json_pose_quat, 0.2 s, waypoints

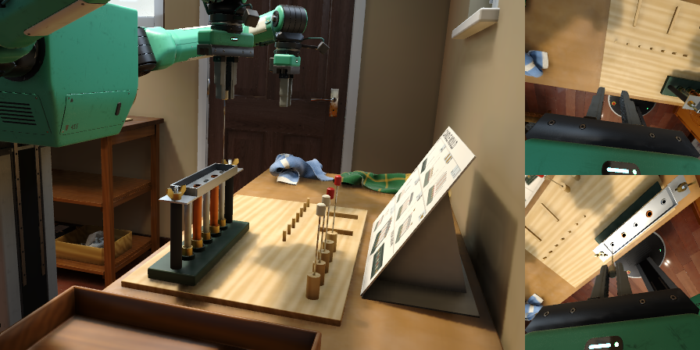R 429 18 327, 0 0 -100, -50 -87 0, 13. L 482 334 293, 0 0 -100, 1 -100 0, 27. Base. Camera 778 -922 387, -26 94 -22, 96 28 4
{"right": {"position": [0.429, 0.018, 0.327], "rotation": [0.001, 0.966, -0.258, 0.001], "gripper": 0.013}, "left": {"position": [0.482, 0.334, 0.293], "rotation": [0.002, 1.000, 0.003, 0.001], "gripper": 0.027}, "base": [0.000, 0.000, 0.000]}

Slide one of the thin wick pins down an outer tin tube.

{"right": {"position": [0.428, 0.018, 0.319], "gripper": 0.000}, "left": {"position": [0.483, 0.334, 0.293]}}
